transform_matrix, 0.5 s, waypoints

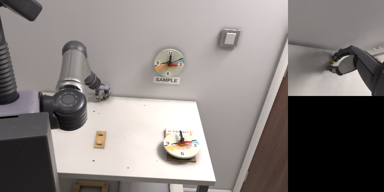R 605 -313 13, 0 0 -100, 50 -87 0, 22, tips 13 22 104, 20 57 105, 5 57 105, -9 34 55. Base. Camera -627 -185 830, 81 -23 -54, -24 -97 6
matrix: 0.867 0.499 0.000 0.605 0.499 -0.867 -0.003 -0.313 -0.001 0.003 -1.000 0.013; gripper: 0.022; thumb: 0.013 0.022 0.104; index: 0.020 0.057 0.105; middle: 0.005 0.057 0.105; ring: -0.009 0.034 0.055
base: 0.000 0.000 0.000

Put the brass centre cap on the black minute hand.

matrix: 0.867 0.499 0.000 0.605 0.499 -0.867 -0.003 -0.313 -0.002 0.003 -1.000 0.012; gripper: 0.007; thumb: 0.013 0.029 0.104; index: 0.020 0.047 0.105; middle: 0.005 0.049 0.105; ring: -0.009 0.034 0.054
